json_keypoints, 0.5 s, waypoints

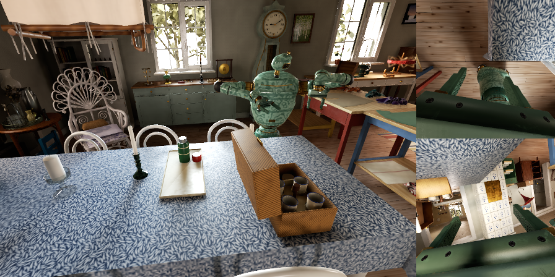R 568 -81 243, 75 60 -27, -62 78 0, 110. L 472 224 241, 1 -1 -100, 1 -100 1, 78. Base. Camera 1923 -349 683, -89 -13 -44, -13 99 -3
{"right": {"points": [477.2, -152.5, 276.2, 608.1, -131.9, 243.5, 527.3, -30.0, 243.1]}, "left": {"points": [471.2, 225.3, 360.9, 472.5, 175.4, 241.3, 471.9, 273.3, 240.5]}, "base": [0.0, 0.0, 0.000]}

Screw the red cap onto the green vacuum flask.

{"right": {"points": [477.3, -153.5, 276.1, 608.2, -132.8, 243.4, 527.4, -30.9, 243.1]}, "left": {"points": [471.3, 224.3, 361.0, 472.6, 174.5, 241.4, 472.0, 272.4, 240.7]}, "base": [5.9, -97.4, 0.030]}
